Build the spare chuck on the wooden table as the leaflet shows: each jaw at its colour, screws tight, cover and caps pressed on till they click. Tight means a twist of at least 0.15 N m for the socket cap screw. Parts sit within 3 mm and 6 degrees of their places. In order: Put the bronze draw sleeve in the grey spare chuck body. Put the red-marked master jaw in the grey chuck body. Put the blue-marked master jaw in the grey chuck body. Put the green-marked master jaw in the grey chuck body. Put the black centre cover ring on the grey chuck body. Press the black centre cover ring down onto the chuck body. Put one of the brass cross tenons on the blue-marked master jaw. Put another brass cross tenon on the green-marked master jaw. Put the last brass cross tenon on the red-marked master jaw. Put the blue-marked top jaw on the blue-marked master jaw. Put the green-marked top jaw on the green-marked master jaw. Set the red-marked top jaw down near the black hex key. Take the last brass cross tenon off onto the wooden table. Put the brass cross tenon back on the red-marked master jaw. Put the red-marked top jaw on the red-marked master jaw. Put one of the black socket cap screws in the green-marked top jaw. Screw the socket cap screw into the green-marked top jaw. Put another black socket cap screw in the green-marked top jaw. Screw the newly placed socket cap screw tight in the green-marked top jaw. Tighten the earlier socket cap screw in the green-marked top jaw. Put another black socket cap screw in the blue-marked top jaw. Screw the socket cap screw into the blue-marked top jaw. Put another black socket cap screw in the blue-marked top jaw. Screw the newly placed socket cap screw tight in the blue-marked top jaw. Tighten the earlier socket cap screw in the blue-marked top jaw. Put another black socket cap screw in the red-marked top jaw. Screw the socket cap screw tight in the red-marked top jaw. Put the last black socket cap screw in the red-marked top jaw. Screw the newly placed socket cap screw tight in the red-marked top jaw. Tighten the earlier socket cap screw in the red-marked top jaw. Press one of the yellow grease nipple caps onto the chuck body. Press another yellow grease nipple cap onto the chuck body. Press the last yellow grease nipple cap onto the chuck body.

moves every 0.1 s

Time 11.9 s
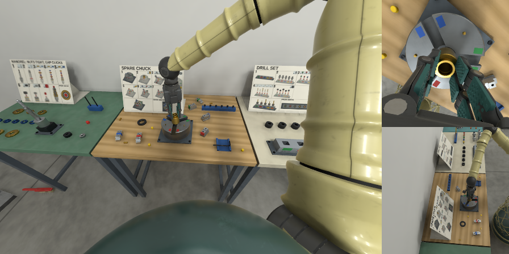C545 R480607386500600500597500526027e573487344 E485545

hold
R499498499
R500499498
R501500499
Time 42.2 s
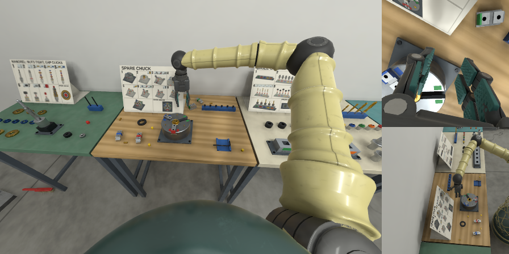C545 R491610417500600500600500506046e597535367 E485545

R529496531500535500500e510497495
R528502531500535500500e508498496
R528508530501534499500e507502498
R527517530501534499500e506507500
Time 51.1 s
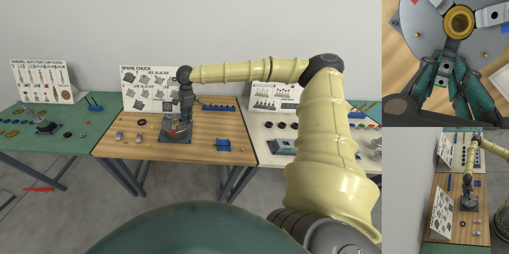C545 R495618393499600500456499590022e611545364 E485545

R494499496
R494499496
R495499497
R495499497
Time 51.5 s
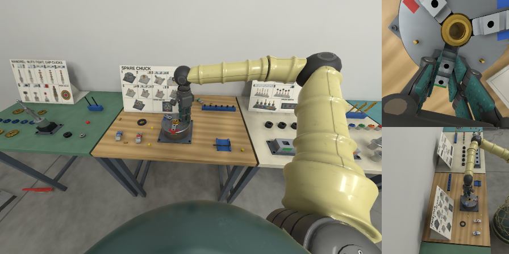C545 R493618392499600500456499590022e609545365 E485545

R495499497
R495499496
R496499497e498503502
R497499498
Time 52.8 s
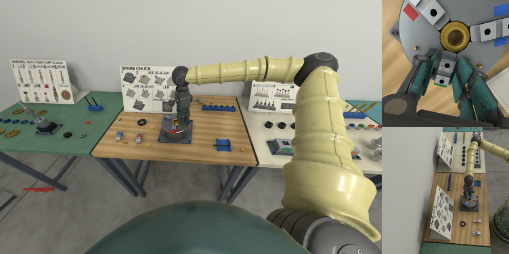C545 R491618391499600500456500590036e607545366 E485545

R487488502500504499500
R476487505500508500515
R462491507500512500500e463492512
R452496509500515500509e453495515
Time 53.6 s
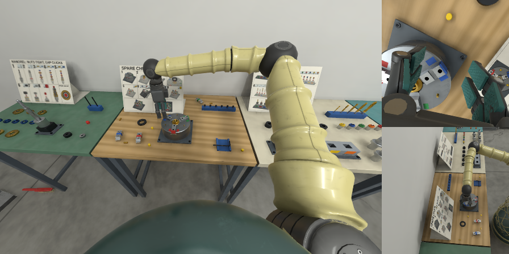C545 R458613397501600500492500600070e574539375 E485545

R449514510500517501500e449504507
R451519510500517501500e450508506
R452521509501517500500e450513505
R453522509501516500500e451514503
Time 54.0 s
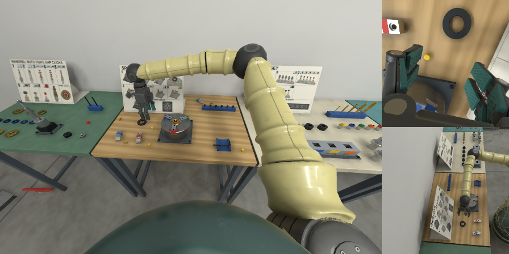C545 R436620402501600499518501598078e551542377 E485545

R455524508501516501500e454514501
R461524507501515501500e460513499
R473520506501511501500e472512499
R484514504501507501500e485508499
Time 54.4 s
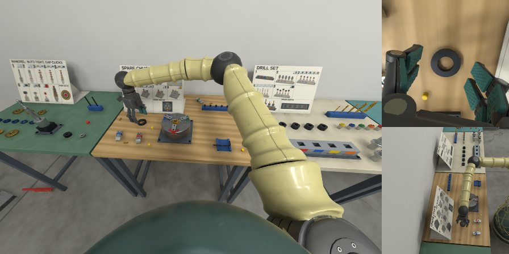C545 R421629404501600499537500593078e533548377 E485545

R494508502e495505500
hold
hold
hold
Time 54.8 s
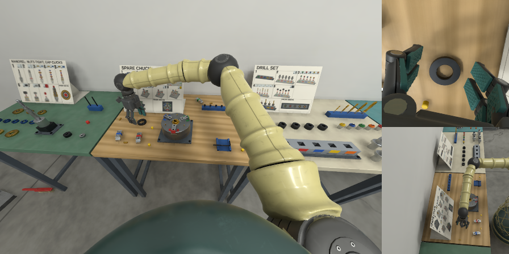C545 R418632405500600500540500591078e531549377 E485545

R500503501500500500496
R500506502500500500491
R499510503
R499512502
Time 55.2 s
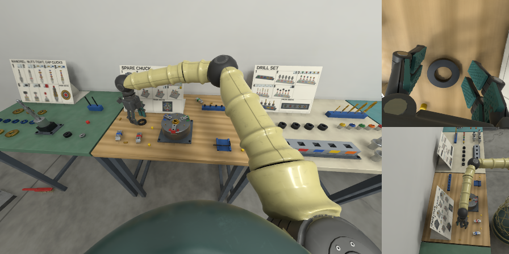C545 R418633406500600500540500591069e531550377 E485545

R500510501
R500506500
R500503500
hold
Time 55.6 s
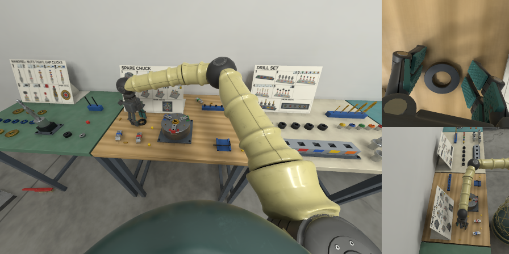C545 R418637407500600500540500591069e530552377 E485545

hold
R500499500500500500476
hold
hold
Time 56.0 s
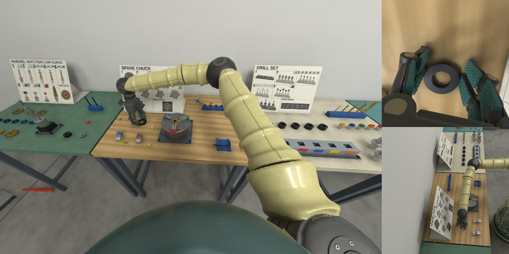C545 R418637407500600500540500591057e530552377 E485545

hold
hold
hold
R501495499
R503489499501501500500e506495500
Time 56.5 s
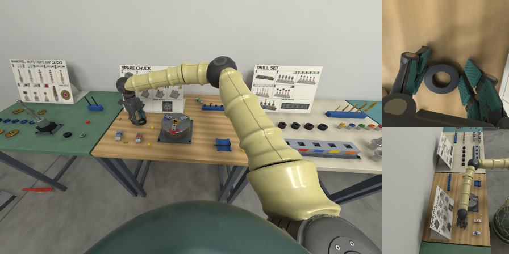C545 R418636406500600500541500591056e531551377 E485545

R509478497e512490500
R516470494500502500500e520483499
R528467491499503500500e531478499
R538469488499504500500e541477498
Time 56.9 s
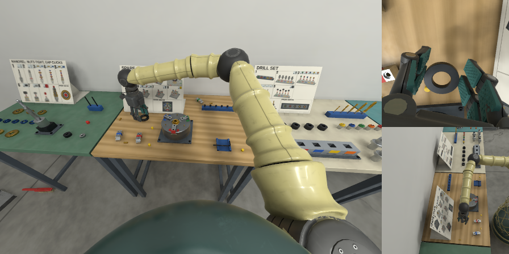C545 R428624403500600501544499590056e540545377 E485545

R545473487499504500500e547479497
R548475486499503499500e548481495
R548476485499503499500e549482493
R548479484499504499500e550484491
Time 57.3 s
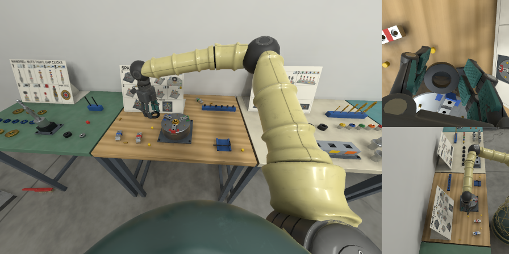C545 R448614397499600501549500587056e561536375 E485545

R550482484499504499500e550487490
R550485485499504499500e550490488
R548489485499504499500e548495488
R543495486500503499500
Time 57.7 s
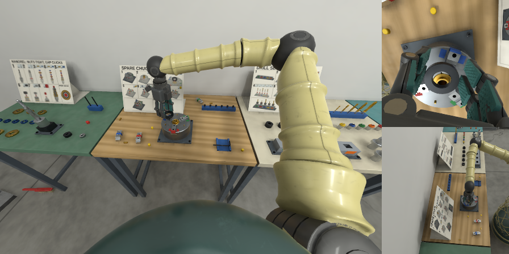C545 R469608390499600501554500584056e583532370 E485545

R531505491500502499500
R518515495
R507517498499501499500
R501512499e501506502
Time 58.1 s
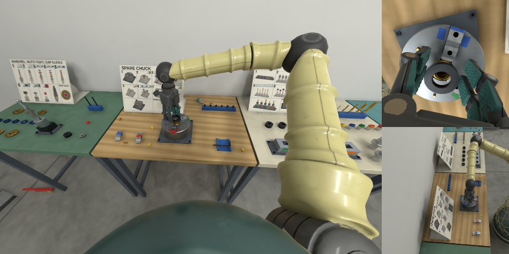C545 R476614388500600500555500583056e591532368 E485545

Re500505502
hold
R500499500
hold
R500500500
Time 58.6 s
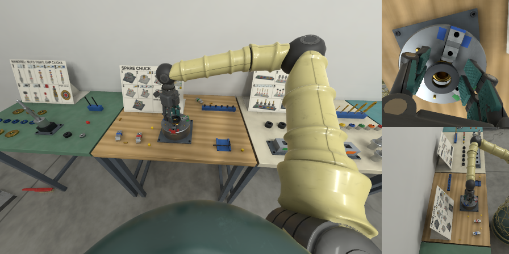C545 R476615388500600500555500583056e591534368 E485545

R500502500
R499504501499500501500
R499504501
R500504500
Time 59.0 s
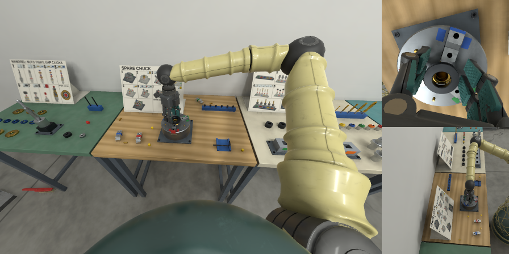C545 R476616389499600499555501583056e592535369 E485545

R500504499
R500504499
R500504500
R500504500
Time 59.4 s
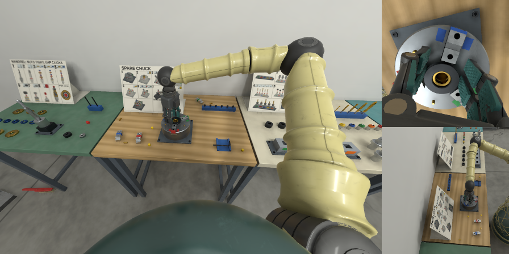C545 R476618389499600499555501583056e591536369 E485545

hold
R500499500
hold
hold
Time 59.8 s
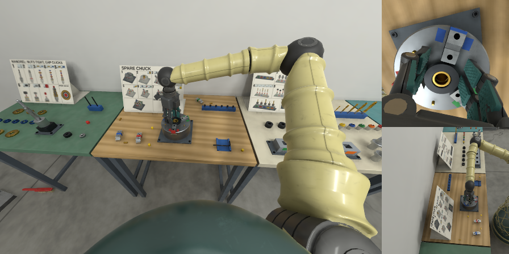C545 R476618389499600499555501583056e591536369 E485545

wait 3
R500500499500500500510
R500500500500500500508
hold
hold
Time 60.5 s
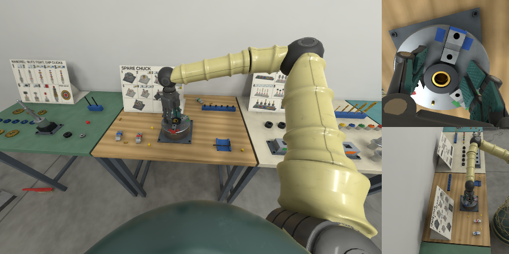C545 R476618389499600499555501583065e592536369 E485545

hold
R500497499
R500494499501500499500
R500491499
R501490498500500499484
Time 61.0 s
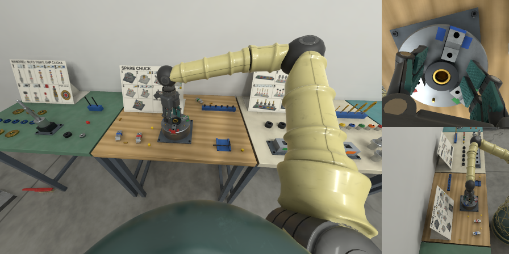C545 R476616389500600500555500583065e591534369 E485545

R504494497500500500500
R506499496500500500460
R507502496500500500469
R507503496500500500470
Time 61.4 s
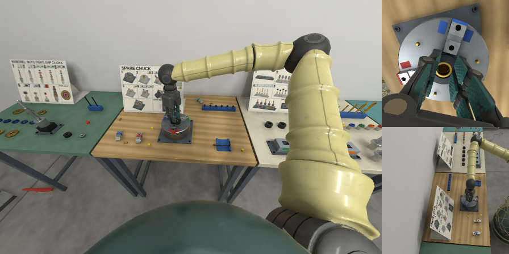C545 R478615387500600500555500583025e594533367 E485545

R505502496
R504501497
R502503498
R500505499e501506502
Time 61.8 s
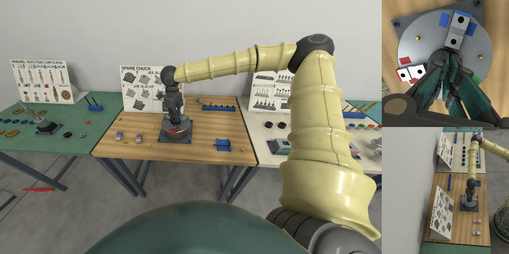C545 R480616386500600500555500583003e596533367 E485545

R499505500
R500506500
R500508501
R500510501500500500497
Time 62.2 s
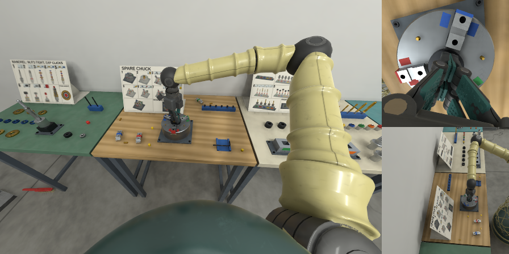C544 R480617386500600500555500583000e595535368 E485545

R500512501
R500513501
hold
hold
hold
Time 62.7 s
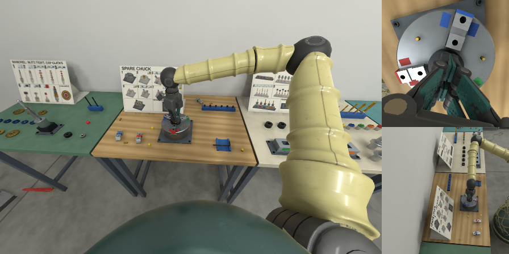C544 R480617386500600500555500583000e595535368 E485545

R501510501
R500506501
R498498502500501500500
R493491503501502500503e493497501
R480487505501505500500
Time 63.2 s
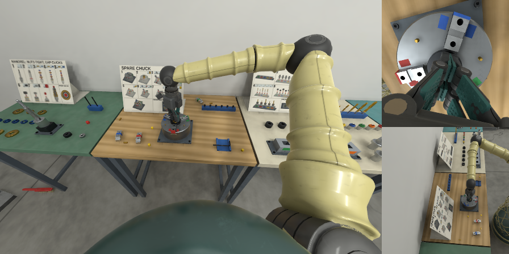C545 R479615386500600500557500582003e594533367 E485545

R468489507500509500510
R457493510500512500500e459493509
R452498512500514500505e453496510
R450502513501515501500e450500510
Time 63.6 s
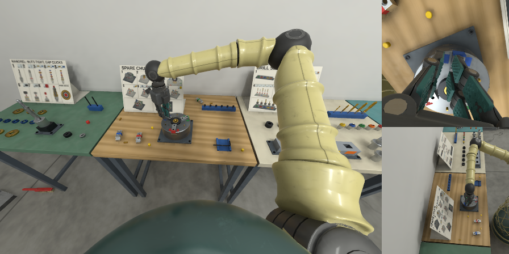C545 R462612391501600499570500571018e577530371 E485545

R450504512501515501504e450501508
R450506512500514500500e449503506
R450509512500514500505e449506505
R450511512501515501500e450507503
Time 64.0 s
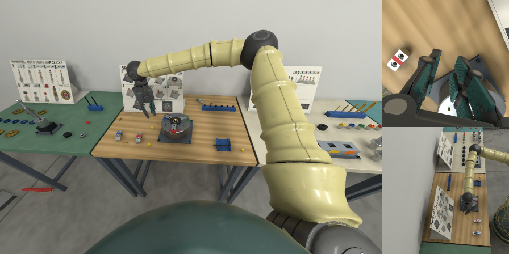C545 R440615396501600499584500555028e554532374 E485545

R451511512501515501504e450508501
R451511513501515501500e450512500
R450512513501515501500e449512497
R451512513501515501500e448513495
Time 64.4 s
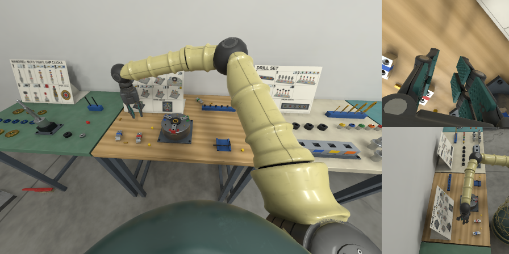C545 R422619401501600499593500537032e532537374 E485545

R451512512501515500500e448516493
R451511512501515501500e448519492
R451513512501514501503e449519488
R456515512501514501500e449520487
